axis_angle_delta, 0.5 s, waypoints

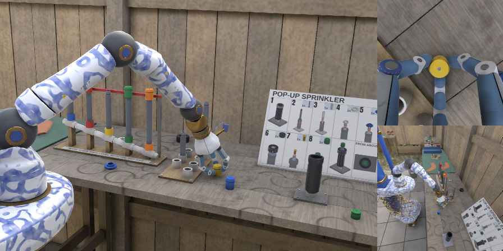R 628 -313 31, 40 -23 -89, -81 -54 -23, 25, tips 0 -22 146, 16 11 145, -18 10 146. Base. Camera -616 -843 581, 85 44 -28, 47 -88 3

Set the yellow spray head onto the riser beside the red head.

position: 0.1 4.2 5.3; rotation: 0.10 0.22 0.97 2.9; gripper: 0.9; thumb: 0.0 2.9 -1.6; index: -3.2 -2.1 -2.6; middle: 3.4 -1.9 -2.8
base: 0.0 0.0 0.0
